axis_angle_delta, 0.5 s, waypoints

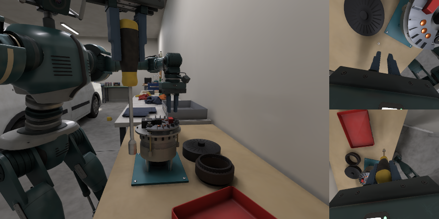R 469 -261 365, -1 2 -100, -70 -72 -1, 29. L 458 167 190, 0 0 -100, -82 -57 0, 20. Base. Camera 595 -518 327, -24 95 -19, 97 24 0

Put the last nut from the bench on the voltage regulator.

right position: 0.0 0.0 0.0; gripper: 0.0
left position: 0.7 3.5 -14.4; rotation: 0.01 0.00 1.00 26.0
